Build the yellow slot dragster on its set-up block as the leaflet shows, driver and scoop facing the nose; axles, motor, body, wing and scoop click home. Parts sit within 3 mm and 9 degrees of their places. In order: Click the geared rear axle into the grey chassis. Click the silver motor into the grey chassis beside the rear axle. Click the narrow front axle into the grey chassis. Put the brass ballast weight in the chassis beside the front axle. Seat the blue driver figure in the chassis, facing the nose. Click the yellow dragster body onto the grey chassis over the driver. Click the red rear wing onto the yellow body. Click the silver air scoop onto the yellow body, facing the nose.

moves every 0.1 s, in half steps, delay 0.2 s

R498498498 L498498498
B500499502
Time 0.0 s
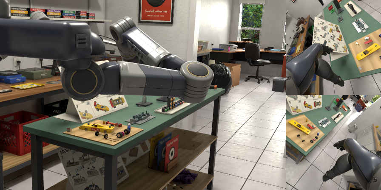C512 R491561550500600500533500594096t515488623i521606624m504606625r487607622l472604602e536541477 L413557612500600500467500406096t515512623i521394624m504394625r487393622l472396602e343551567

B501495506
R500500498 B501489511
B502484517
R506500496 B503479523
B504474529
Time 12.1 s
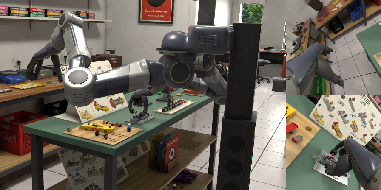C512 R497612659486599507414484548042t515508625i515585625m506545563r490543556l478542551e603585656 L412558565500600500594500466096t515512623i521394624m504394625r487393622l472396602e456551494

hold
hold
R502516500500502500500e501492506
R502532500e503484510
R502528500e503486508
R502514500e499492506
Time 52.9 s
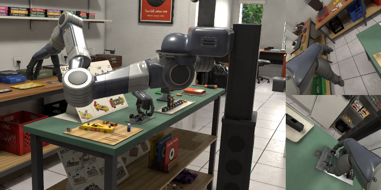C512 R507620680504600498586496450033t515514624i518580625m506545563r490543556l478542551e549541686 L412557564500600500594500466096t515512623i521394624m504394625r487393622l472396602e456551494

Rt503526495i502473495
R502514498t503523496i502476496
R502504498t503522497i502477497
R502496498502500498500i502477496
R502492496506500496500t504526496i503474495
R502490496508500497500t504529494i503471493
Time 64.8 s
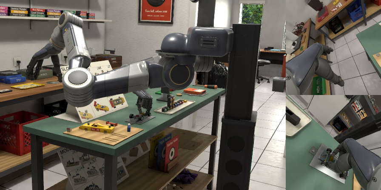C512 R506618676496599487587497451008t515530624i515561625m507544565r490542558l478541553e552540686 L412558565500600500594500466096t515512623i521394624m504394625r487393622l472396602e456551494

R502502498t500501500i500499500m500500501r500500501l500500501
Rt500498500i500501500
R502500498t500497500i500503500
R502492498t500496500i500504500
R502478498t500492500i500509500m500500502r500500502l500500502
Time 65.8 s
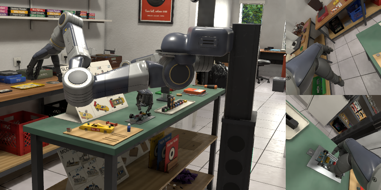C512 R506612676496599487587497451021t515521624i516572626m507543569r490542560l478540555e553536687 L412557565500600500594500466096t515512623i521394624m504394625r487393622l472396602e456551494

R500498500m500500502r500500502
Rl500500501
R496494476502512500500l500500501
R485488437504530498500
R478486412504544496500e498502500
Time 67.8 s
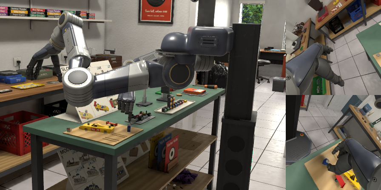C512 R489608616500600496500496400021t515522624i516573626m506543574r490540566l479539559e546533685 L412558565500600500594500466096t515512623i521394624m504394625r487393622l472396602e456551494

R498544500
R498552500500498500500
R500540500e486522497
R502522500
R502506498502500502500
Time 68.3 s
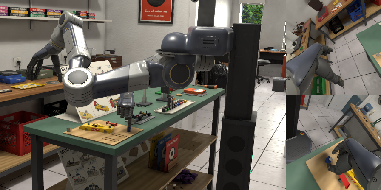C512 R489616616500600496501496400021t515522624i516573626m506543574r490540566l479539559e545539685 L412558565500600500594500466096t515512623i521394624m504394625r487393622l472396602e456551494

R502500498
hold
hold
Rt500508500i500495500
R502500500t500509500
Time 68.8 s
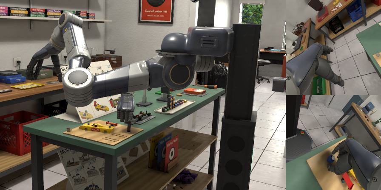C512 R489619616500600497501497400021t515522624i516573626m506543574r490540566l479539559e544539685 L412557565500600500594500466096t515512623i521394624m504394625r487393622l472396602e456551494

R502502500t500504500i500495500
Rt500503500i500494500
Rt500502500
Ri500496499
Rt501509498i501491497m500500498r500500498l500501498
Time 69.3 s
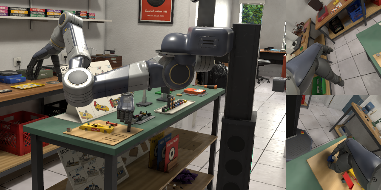C512 R489619616500600497501497400011t515529624i516566626m506543574r490540566l479539559e544540685 L412558565500600500594500466096t515512623i521394624m504394625r487393622l472396602e456551494

Rt501515496i502486495m500500497r500500497l501500497
Rt501516495i502486495m500500497l501501497
Rm500500497r500500497l501501497e510534501
R502498498m500500497r500500497e522564502
Rm500500497l500500498e524574498
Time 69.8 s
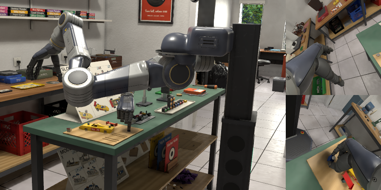C512 R489619616500600497501497400007t515531624i516563625m506543571r490540563l479539556e544540685 L412558565500600500594500466096t515512623i521394624m504394625r487393622l472396602e456551494

Rm500500497r500500497l500500498e521578492
Re519580484
Rm500500497r500501497l500501498e516580479
Re514580473
Rm500500497r500501498e509580467
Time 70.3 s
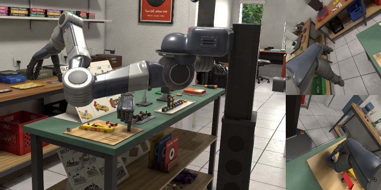C512 R489619616499600497501497400007t515532624i516563625m506543567r490540559l479540553e550560683 L412557565500600500594500466096t515512623i521394624m504394625r487393622l472396602e456551494

Re507576461
Rm500501498r499501498l500501499e504572457
Re500568452
Re496564448
R502494498e493540464
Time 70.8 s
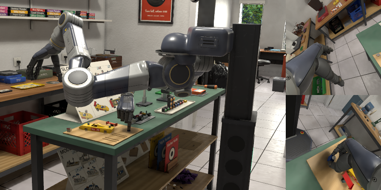C512 R489619616499600496501496400007t515532624i516563625m506544563r490542556l478541551e554582674 L412558565500600500594500466096t515512623i521394624m504394625r487393622l472396602e456551494

R502480498e490504495
R503464508500510500500e499488512
R508450527500530500500
R514454543500544500500
R516470549500552500500
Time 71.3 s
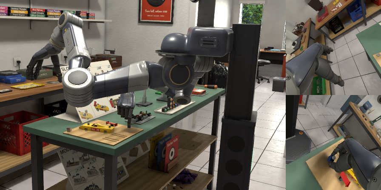C512 R489613618499600497494497400007t515532624i516563625m506544563r490542556l478542551e554590667 L412558564500600500594500466096t515512623i521394624m504394625r487393622l472396602e456551494

R516486549500556500500
R514494549500556500500
R514498551500556500500e560516473
R514500551500556500500
R514500551500556500500
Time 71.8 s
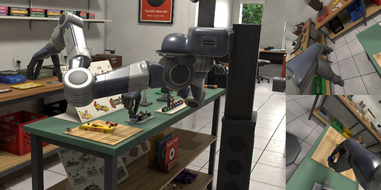C512 R492607630498600497450496413007t515532624i516563625m506544563r490542556l478542551e570593664 L412557565500600500594500466096t515512623i521394624m504394625r487393622l472396602e456551494

R516500549500556500500e532528455
R516498549502556500500e524528454
R514498551502556500500e520522458
R514500551500556500500e517516462
R514500549500556500500
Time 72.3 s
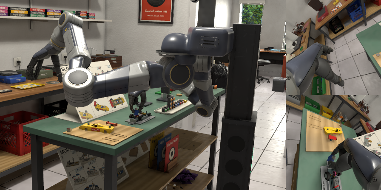C512 R496608645497600498412496452007t515532624i516563625m506544563r490542556l478542551e582600653 L412558565500600500594500466096t515512623i521394624m504394625r487393622l472396602e456551494

R516500549502556500500
R514500551502556500500e493520464
R514500551502556500500e470530452
R514502549500556498500e451534444
R514506545500552498500e451528446
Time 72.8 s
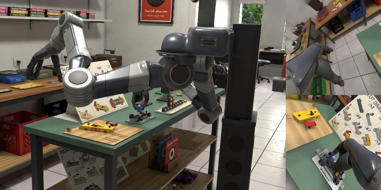C512 R499608660496600500400496506007t515532624i516563625m506544563r490542556l478542551e585605642 L412558565500600500594500466096t515512623i521394624m504394625r487393622l472396602e456551494

R513514537502544500500e462520451
R510514525502530500500e475514464
R505506512t502514495i501487496m500501500r500501500
R502502502502502500500
R502500500
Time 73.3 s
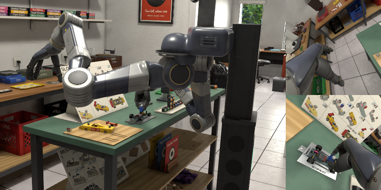C512 R503610671497600502413496549007t515532624i516563625m506544563r490542556l478542551e574612628 L412558565500600500594500466096t515512623i521394624m504394625r487393622l472396602e456551494

hold
hold
R502508498
R502520498498500498500e488506473
R502520498e485506471
R502516498e488506475
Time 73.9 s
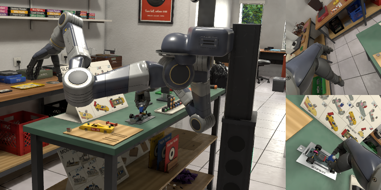C512 R503611672497600503413496549008t516532623i515563625m506545562r490543556l478542551e574613625 L412558565500600500594500466096t515512623i521394624m504394625r487393622l472396602e456551494

R504514500
R504512500
R502506500
hold
hold
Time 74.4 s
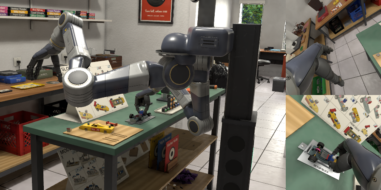C512 R503616672498600501413497549008t516532623i515563625m506545562r490543556l478542551e570614618 L412558565500600500594500466096t515512623i521394624m504394625r487393622l472396602e456551494

R502490498
R502480498
R502472500
R502470500
R502480500
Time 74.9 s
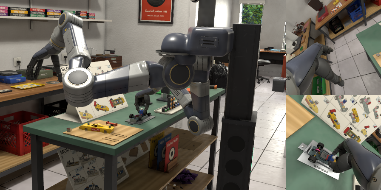C512 R503614671498600502413497549008t516532623i515563625m506545562r490543556l478542551e571614621 L412558565500600500594500466096t515512623i521394624m504394625r487393622l472396602e456551494

hold
hold
hold
R502512498498496502500
R502522500498492502500
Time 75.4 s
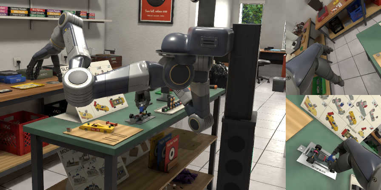C512 R503610672498600502413497549008t516532623i515563625m506545562r490543556l478542551e572613627 L412558565500600500594500466096t515512623i521394624m504394625r487393622l472396602e456551494

R500518502
R500508504
R500504500
R500502496
R503500494
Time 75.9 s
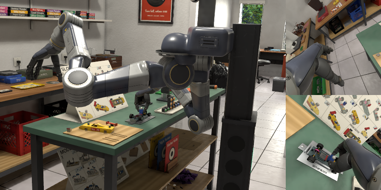C512 R503614672497600501411497546008t516532623i515563625m506545562r490543556l478542551e571613623 L412558565500600500594500466096t515512623i521394624m504394625r487393622l472396602e456551494

R505502494t500514496i502486496
R506502499
R506502503
R502502502
R498504500
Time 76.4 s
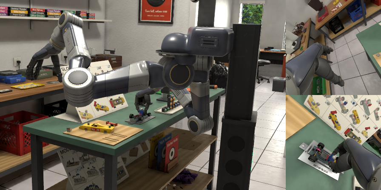C512 R503615671497600501411497546007t515532623i515564625m506545562r490543556l478542551e571614621 L412558565500600500594500466096t515512623i521394624m504394625r487393622l472396602e456551494

R500508498
R502510498
hold
hold
hold
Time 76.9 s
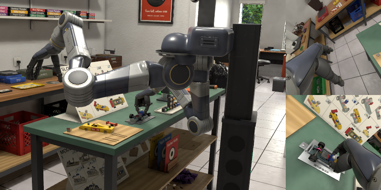C512 R503617671497600501411497546007t514532623i515564625m506545562r490543556l478542551e570614619 L412558565500600500594500466096t515512623i521394624m504394625r487393622l472396602e456551494

Rt501507498i501492498
R502502500t499500500i500499500
R502500500t500498500i500502500
R502496500t500497500i500503500
R502484500t500497500i500504500
R502472500t500494500i500506500m500500502r500499502l500499501
R502460500t501494500i500504500m500499506r500500504l501497503
R502458498r500499503l500499504
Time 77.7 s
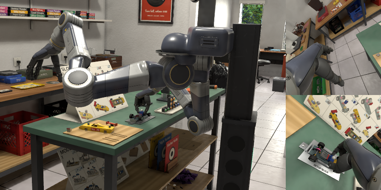C512 R503615671497600501411497546012t514529624i515567625m506545563r490543556l478542551e571614620 L412558565500600500594500466096t515512623i521394624m504394625r487393622l472396602e456551494

R502474498t501497501i500501500m500500506r500498506l500499503
Rm500500505r500498505l500501504
Rm500499504r500499505l501499504
R502498500m500499504r500500502l501499504
Rm500500502r500500502
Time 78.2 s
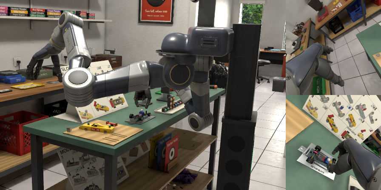C512 R503608671497600501411497546021t515522624i515572625m506544570r490540563l478540555e573612630 L412558565500600500594500466096t515512623i521394624m504394625r487393622l472396602e456551494

R497498494500496500500t500496500i500503500
R476490472500474500500t500490500i500510500
R453482448500452500500i500509500
R444486437500442500500
R442496435500440502500
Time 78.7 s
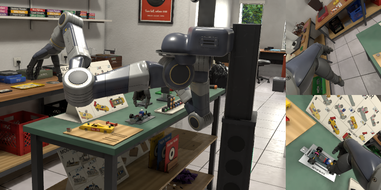C512 R500607669497600500408497538026t515518625i515576625m506544574r490540566l479539559e573611633 L412557565500600500594500466096t515512623i521394624m504394625r487393622l472396602e456551494

R442498433500440502500e481478554
R442498433500440502500
R442500433500440502500
R440500433498440502500
R440500433498440500500
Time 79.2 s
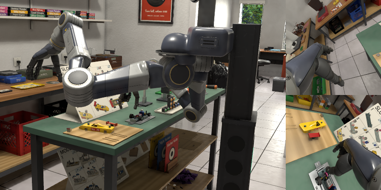C512 R484605651497600499402497482036t515512625i515582625m506544574r490540566l479539559e567605649 L412558565500600500594500466096t515512623i521394624m504394625r487393622l472396602e456551494

R440498433500440502500
R442498435500440502500
R442500435498440502500
R440502433498440502500
R442504435500442502500e410452504
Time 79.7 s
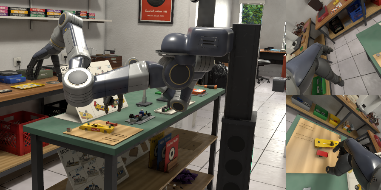C512 R467605632498600498428497431036t515512625i515582625m506544574r490540566l479539559e549595661 L412558565500600500594500466096t515512623i521394624m504394625r487393622l472396602e456551494

R453514446500452502500e425460494
R466522459498464502500
R484516477498480502500
hold
R502498502
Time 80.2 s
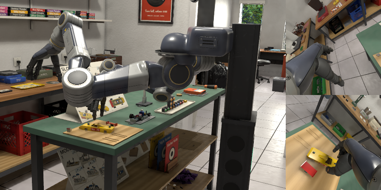C512 R453608616499600496470496405036t515512625i515582625m506544574r490540566l479539559e528585660 L412558564500600500594500466096t515512623i521394624m504394625r487393622l472396602e456551494

hold
R502504500
R500528502
R498550504502500500500
R500546504
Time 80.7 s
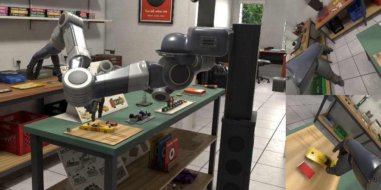C512 R452609616499600496472496404036t515512625i515582625m506544574r490540566l479539559e527585660 L412557565500600500594500466096t515512623i521394624m504394625r487393622l472396602e456551494

R502530500
R502514500
hold
hold
hold
